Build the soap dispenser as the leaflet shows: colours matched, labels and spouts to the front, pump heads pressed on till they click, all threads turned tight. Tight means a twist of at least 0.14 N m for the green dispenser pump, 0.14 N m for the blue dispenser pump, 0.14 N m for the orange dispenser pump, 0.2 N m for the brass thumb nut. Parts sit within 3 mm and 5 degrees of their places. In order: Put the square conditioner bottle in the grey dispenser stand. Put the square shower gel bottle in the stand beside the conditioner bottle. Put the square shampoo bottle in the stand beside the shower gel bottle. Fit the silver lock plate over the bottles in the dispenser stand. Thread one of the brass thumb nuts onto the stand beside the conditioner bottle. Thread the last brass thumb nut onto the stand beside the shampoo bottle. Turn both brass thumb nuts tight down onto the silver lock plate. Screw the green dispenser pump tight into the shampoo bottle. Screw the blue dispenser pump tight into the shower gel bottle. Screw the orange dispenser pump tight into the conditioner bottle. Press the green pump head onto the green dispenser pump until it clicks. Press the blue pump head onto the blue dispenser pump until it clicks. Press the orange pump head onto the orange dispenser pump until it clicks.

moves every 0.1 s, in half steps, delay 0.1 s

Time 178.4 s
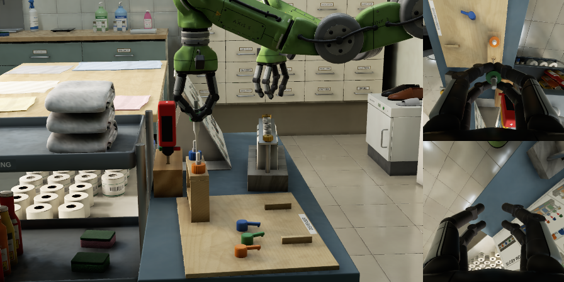C515 R544588724500600500430500428030t519477646i518523647m482523647r482477647e601545677 L491570579499600500401499486000t519507645i518494645m482492645r482508645e564531567

L547470554501416497500
L556486565502396499500
L561494572500388500500
L563496571499386498500
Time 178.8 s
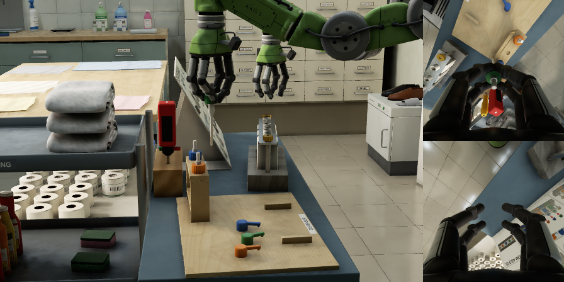C515 R544588724500600500430500428030t519477646i518523647m482523647r482477647e601545677 L500565591499600500429499430000t519506645i518494645m482492645r482508645e569531571

L563496571501386497500
L560496570502386499500
L560496570502386499500
L562496569501386497500
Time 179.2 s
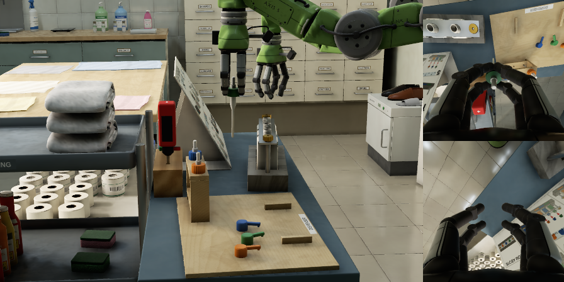C515 R544588724500600500430500428030t519477646i518523647m482523647r482477647e601545677 L513564607499600500503500400000t519507645i518494645m482492645r482508645e578530576

L562496569501386497500
L560494570502386499500
L559494566502390499500
L554494562502396499500
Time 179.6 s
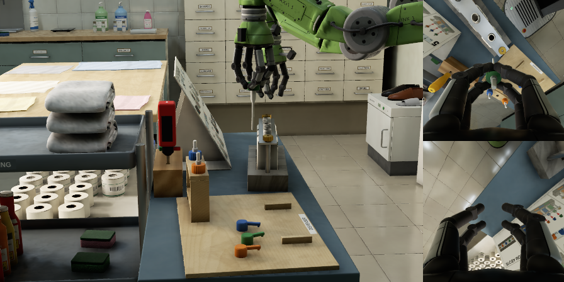C515 R544588724500600500430500428030t519477646i518523647m482523647r482477647e601545677 L525563622500600499576500435000t519507645i518494645m482492645r482508645e584529580

L545496548502418499500
L531498532502442499500
L517500514500468500500
hold
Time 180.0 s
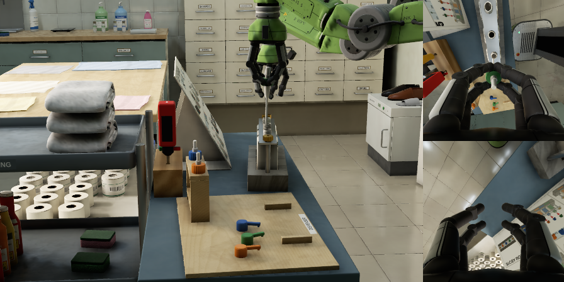C515 R544588724500600500430500428030t519477646i518523647m482523647r482477647e601545677 L533563631500600500598500483000t519507645i518494645m482492645r482508645e587528584

hold
L501498497
Le509466490
Le509468490
Le509468490
Le509468490
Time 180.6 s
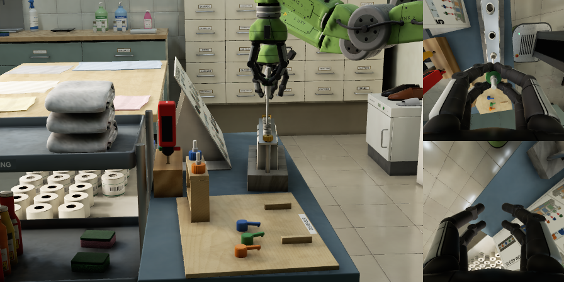C515 R544588724500600500430500428030t519477646i518523647m482523647r482477647e601545677 L533563632500600499599500485000t519507645i518494645m482492645r482508645e588528584

Le509468490
Le509468490
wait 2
Re496512502 L504516498
L504534498502500499500e503522497
L504546498e508524492
Re496496502 L501548497e505532496
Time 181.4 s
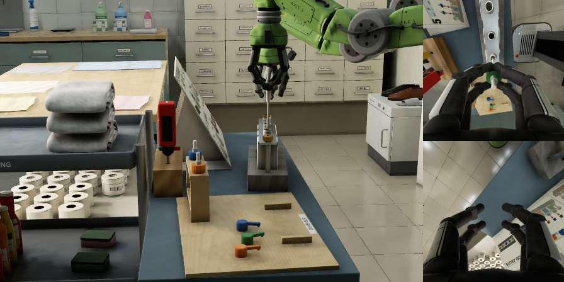C515 R544589724500600500430500428030t519477646i518523647m482523647r482477647e601547677 L534567632500600500599499484000t519507645i518494645m482492644r482508645e588531584

L501562497
L499566498
L501564497
L501558497
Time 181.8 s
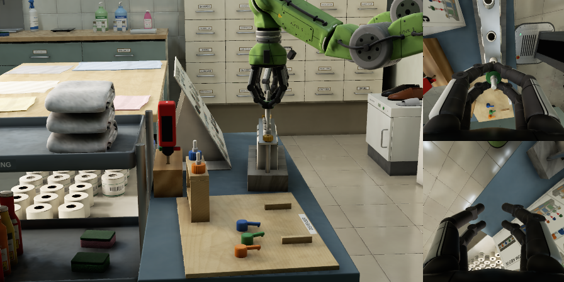C515 R544588724500600500430500428030t519477646i518523647m482523647r482477647e601546677 L533579632501600500599499484000t519507645i518494645m482492645r482508645e589539583

L501548497
L503542497
L503532497
L504522498
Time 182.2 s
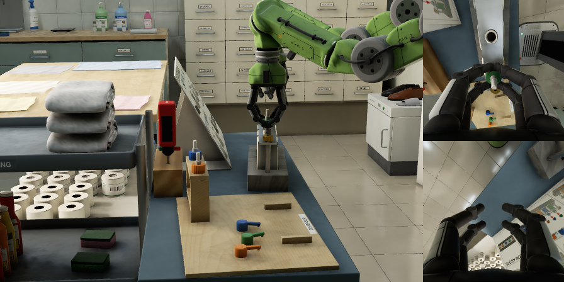C515 R544588724500600500430500428030t519477646i518523647m482523647r482477647e601546677 L533590632501600500599499485000t519507645i518494645m482492644r482508645e590545582

L502510499
hold
hold
L503502497500548500500
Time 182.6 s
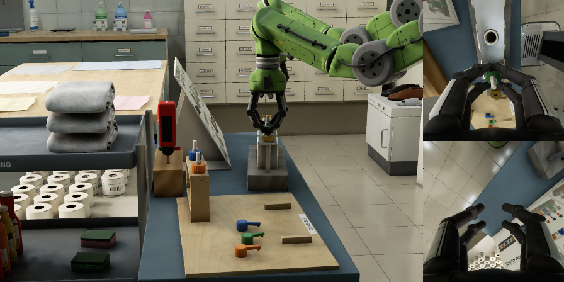C515 R544588724500600500430500428030t519477646i518523647m482523647r482477647e601546677 L533593632500600500599500484000t519506645i518494645m482492644r482508645e590546582

L503502497500596500500
L503502497500616500500
L503502497500618500500
L503502497500620500500
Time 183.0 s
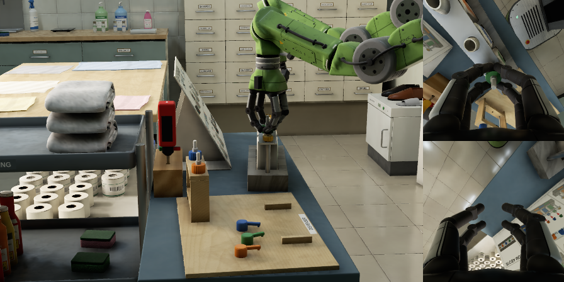C515 R544588724500600500430500428030t519477646i518523647m482523647r482477647e601546677 L533593632500600500569500428000t519506645i518494645m482492644r482508645e590545582

L501502497500618500500
L501502497500618500500
L503502497500618500500
L501502497500618500500e502480499
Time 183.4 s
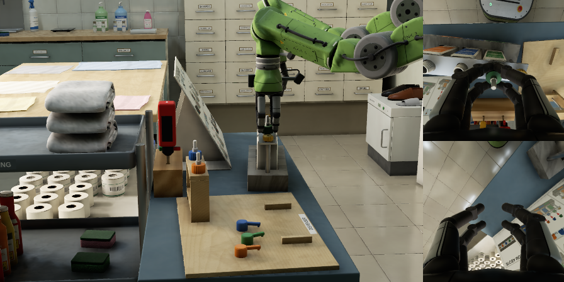C515 R544588724500600500430500428030t519477646i518523647m482523647r482477647e601546677 L533593632500600500491500400000t519506645i518494645m482492644r482508645e591542581

L502502499500618500500
L502502499500618500500
L503502497500618500500
L501502497500618500500
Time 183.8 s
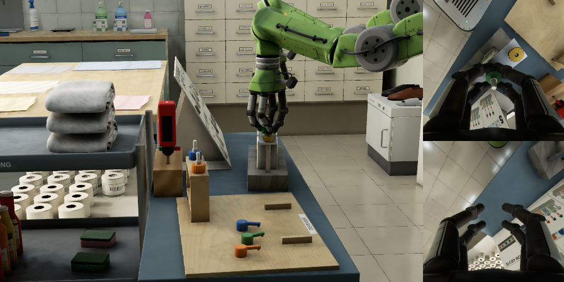C515 R544588724500600500431500428030t519477646i518523647m482523647r482477647e601545677 L533593632500600500418500442000t519506645i518494645m482492644r482508645e591538581

L501502497501618502500
L504502498501618502500
L504502498500618500500
L501502497500618500500
